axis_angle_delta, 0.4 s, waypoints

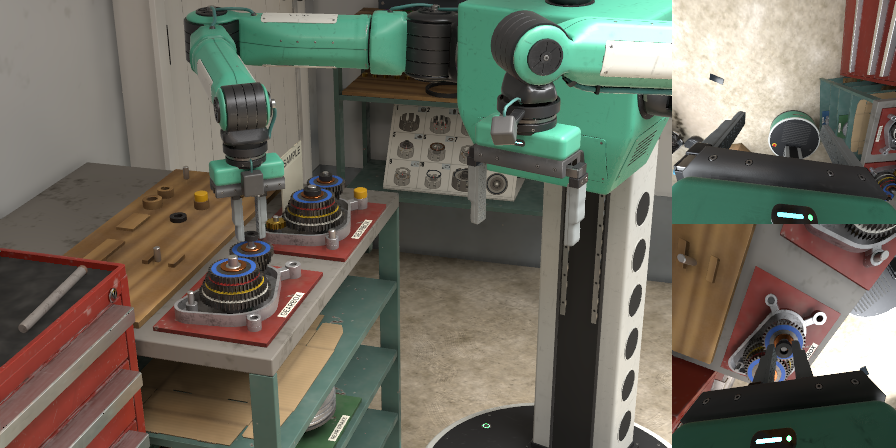R 525 -319 108, 0 -1 -100, -81 59 -1, 23. L 675 236 307, 0 0 -100, 0 -100 0, 110. Base. Camera 1765 771 836, -74 -55 -40, -58 81 -3

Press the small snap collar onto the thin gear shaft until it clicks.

right position: 0.0 0.0 -1.2; rotation: 0.40 0.81 -0.43 0.1; gripper: 0.0
left position: 0.0 0.0 0.0; rotation: -0.43 -0.90 0.03 0.1
base: 0.0 0.0 0.0
